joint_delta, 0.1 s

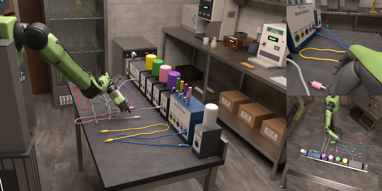R joints 3 39 74 -110 167, 291 -583 67, 5 -52 -85, -99 -16 4, 17, tips 15 24 124, 16 69 125, 6 44 75, -10 40 66. Torso joints 858. Base. Camera -1164 -457 845, 90 -13 -42, -13 -99 4

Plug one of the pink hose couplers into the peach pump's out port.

R512493480501501501t500500500i500500500m500500499r500500500 B500500500
